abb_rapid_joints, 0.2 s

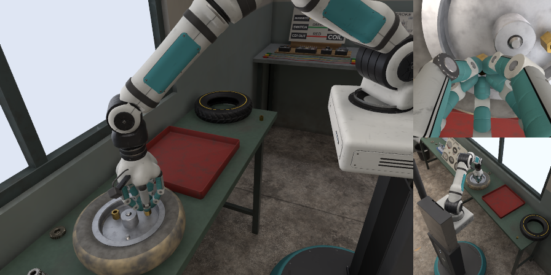R joints -27 49 83 1 48 81, 608 286 107, -1 0 -100, 59 -81 -1, 9, tips 0 -12 147, 12 -4 147, 7 10 147, -7 10 147, -12 -4 147. Torso joints 755. Base. Camera 289 758 611, 26 -82 -51, -96 -26 -6
MoveAbsJ [-27.3,49.1,83.3,0.5,47.7,80.9], vmax, fine, tool0;
g_MoveTo 8.8;
Set_thumb [0.0,-12.4,147.1];
Set_index [11.9,-4.0,147.0];
Set_middle [7.3,9.9,146.5];
Set_ring [-7.3,10.1,147.2];
Set_little [-11.9,-4.0,146.9];
Set_torso [755.2];
Set_base [0.0,0.0,0.0];

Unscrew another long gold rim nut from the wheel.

MoveAbsJ [-27.3,49.0,83.5,0.6,47.5,107.6], vmax, fine, tool0;
g_MoveTo 7.8;
Set_thumb [0.0,-11.7,146.8];
Set_index [11.0,-3.5,145.7];
Set_middle [6.3,8.2,145.7];
Set_ring [-6.9,9.5,146.4];
Set_little [-10.7,-3.4,146.5];
